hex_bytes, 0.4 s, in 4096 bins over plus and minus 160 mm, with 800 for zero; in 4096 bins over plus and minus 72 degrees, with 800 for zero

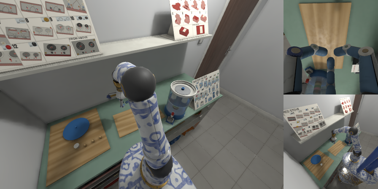R -133 550 475, 1 100 0, 9 -1 100, 17, tips 0 -17 132, 14 8 132, -14 8 132. Base. Camera 1622, 0 69 73, 100 0 0

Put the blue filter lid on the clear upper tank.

C6E6BB97B800800800E0E800800800800800800800800800800800800
